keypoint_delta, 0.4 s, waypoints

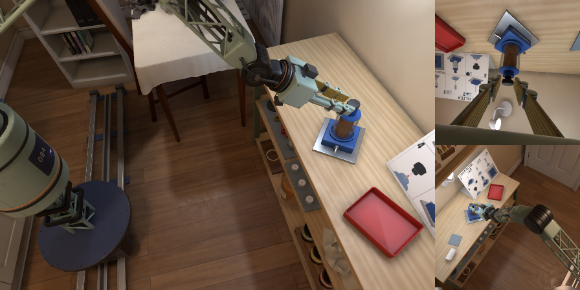R 324 679 624, 82 57 5, -6 0 100, 41. Camera 887, -9 81 58, 99 11 0

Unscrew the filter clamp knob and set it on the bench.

R517505506502497501502497501
